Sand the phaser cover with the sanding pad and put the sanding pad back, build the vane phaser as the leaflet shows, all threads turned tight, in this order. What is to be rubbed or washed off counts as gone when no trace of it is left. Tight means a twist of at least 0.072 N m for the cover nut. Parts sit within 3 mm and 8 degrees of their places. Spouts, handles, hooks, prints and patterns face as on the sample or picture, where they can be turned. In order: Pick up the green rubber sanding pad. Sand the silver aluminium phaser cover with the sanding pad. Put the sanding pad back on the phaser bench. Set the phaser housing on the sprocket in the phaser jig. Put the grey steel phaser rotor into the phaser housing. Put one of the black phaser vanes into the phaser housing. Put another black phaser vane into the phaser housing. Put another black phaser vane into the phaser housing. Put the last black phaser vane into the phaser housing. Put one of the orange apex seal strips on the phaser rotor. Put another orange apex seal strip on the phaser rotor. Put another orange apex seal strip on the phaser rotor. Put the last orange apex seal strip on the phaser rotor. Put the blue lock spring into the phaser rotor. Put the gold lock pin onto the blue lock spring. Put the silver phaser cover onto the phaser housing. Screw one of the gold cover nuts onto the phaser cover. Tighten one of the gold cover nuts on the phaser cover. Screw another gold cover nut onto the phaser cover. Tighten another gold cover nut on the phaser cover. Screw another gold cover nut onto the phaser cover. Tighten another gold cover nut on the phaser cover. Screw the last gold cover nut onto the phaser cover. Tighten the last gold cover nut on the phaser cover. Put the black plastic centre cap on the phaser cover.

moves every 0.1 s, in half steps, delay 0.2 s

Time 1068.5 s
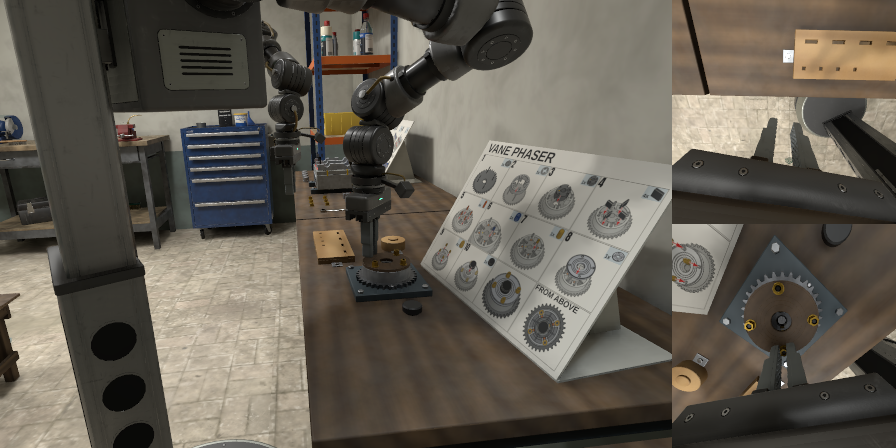C516 R514575453500600500441500420009e559474425 L467558530500600500490500401020e444456577

R500500500500586500500
R500500500500558500500
R500500500500544500500
R500500500500540500500
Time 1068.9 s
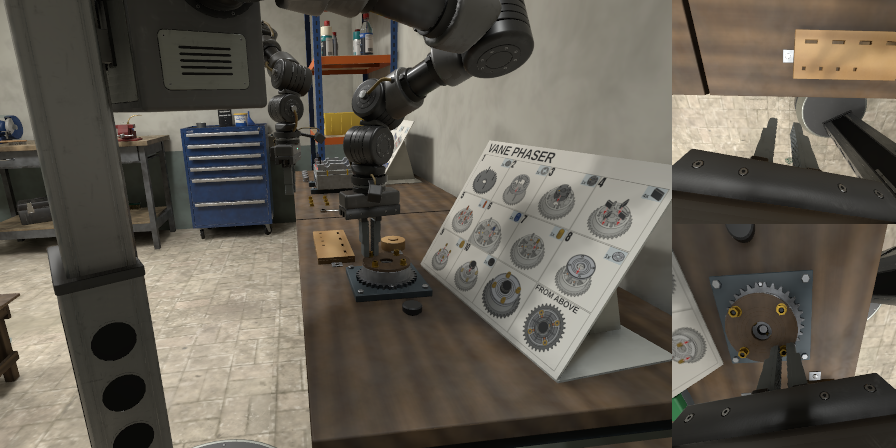C516 R514575453500600500403500477009e559477423 L467558530500600500490500401020e444456577

R500500500500540500500
R500500500500544500500e500500500
R500500500500570500500
R500500500500598500500
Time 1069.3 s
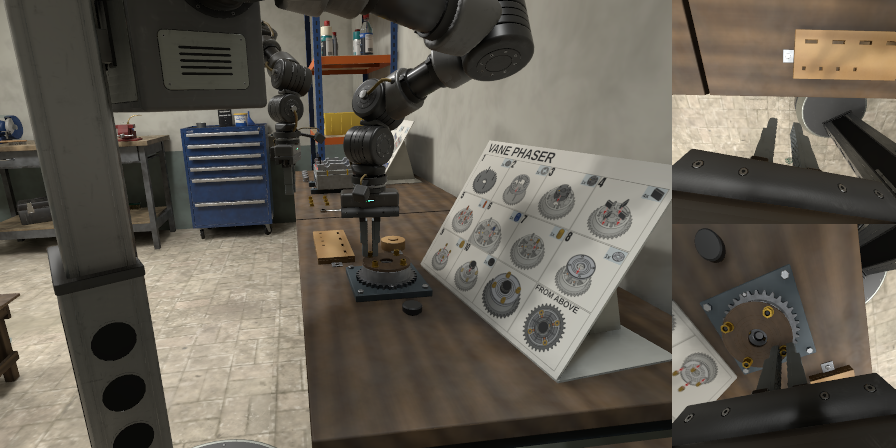C516 R514575453500600500400500506009e559478422 L467558530500600500490500400020e444456577

R500500500500616500500
R500500500500620500500e500510494
R500500500500620500500
R500500500500620500500
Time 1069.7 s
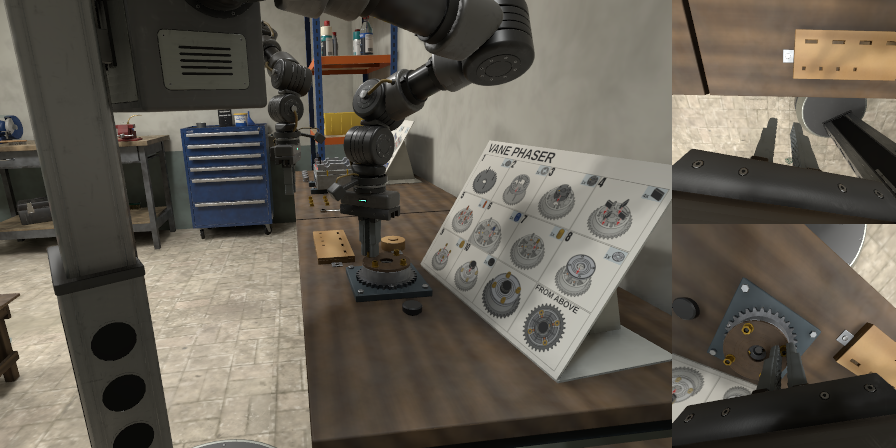C516 R514575453500600500426500567009e559480421 L467558530500600500490500401020e444456577

R500500500500618500500e499506496
R500500500500618500500e497490510
R500500500500620500500
R500500500500616500500e499502498
